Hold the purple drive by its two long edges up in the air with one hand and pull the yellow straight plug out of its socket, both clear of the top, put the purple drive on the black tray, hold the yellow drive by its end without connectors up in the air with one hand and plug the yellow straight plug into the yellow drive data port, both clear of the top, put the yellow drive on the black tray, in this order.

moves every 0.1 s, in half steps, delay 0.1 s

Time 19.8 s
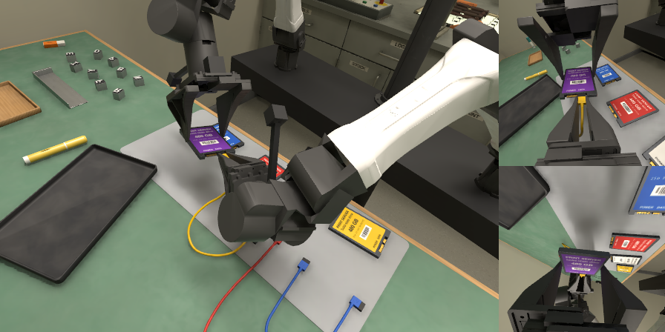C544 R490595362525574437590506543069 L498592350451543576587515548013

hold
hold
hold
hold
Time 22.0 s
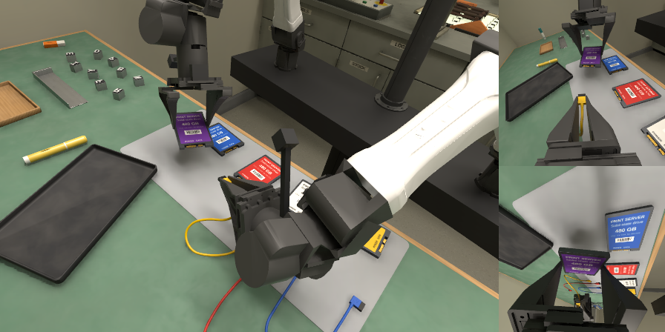C544 R481603381512589456595501530069 L500594337444545570582514556013

R472506489503516499500 L504480472498494499500
R451506473498526499500 L508462452499490502500
R430506465496536500500 L511442429498486504500
R411508459493544501500 L513424416497482505500
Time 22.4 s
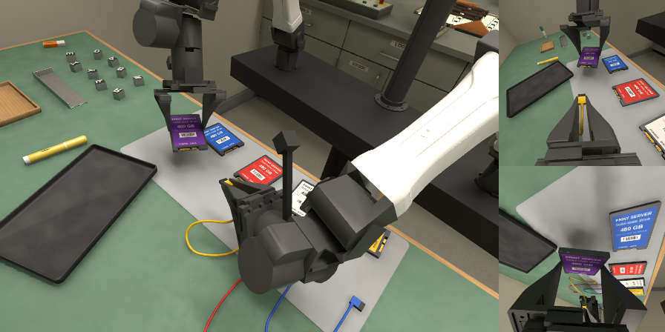C544 R477604379509589456598500521069 L501593333443545569580512559013

R399510455491548500500 L512418418496482507500
R393510454488550498500 L511426433496486507500
R391510453487550500500 L508442452497490505500
R397512456487546500500 L505460473
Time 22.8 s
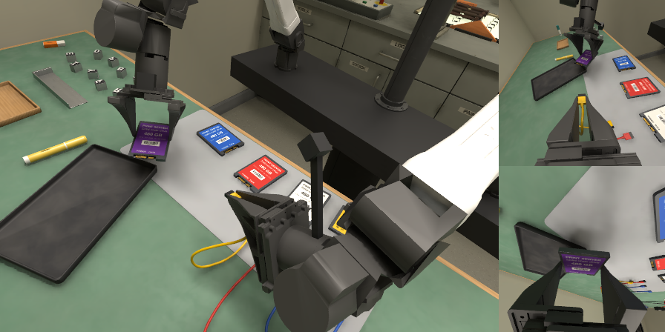C544 R460605371496587451599498490069 L503582318435545561573514567013

R408518460488540498500
R425524466489532499500
R444528474493524501500 L500478496
R463528485495514502500
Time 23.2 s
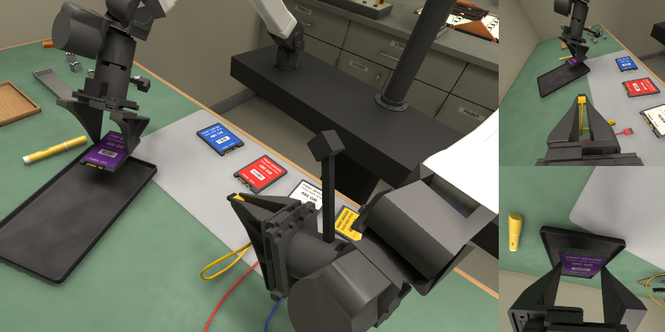C544 R443608363484584448593495464069 L504580315434545560572514568013

R476524489 L500478496497500505500
R485516494496504503500
hold
hold
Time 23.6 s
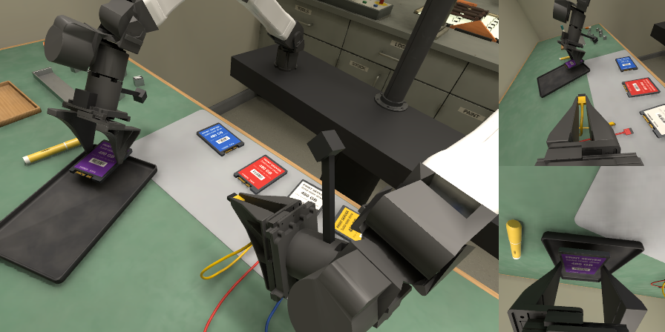C544 R440612362481583447591494459069 L504580315434545560572514568013

hold
hold
hold
hold
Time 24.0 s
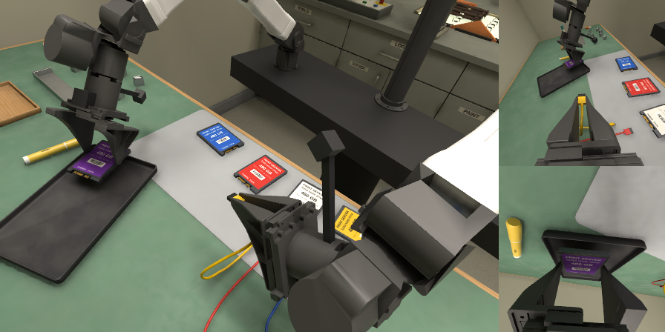C544 R439612361481582447591494459069 L504580315434545560572514569013

hold
hold
hold
hold
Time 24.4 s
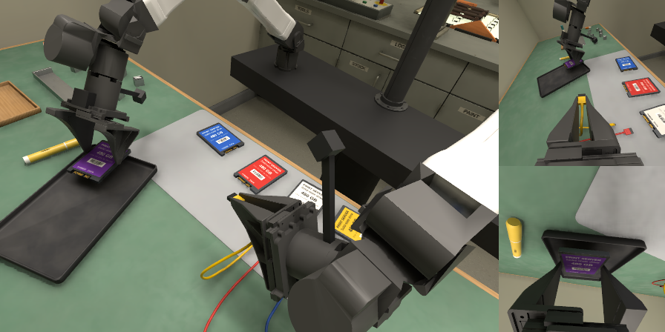C544 R439612361481582447591494458069 L504580315434545560572514569013

hold
R498512492501500498500
R500520484504500497500
R498526487502500496500
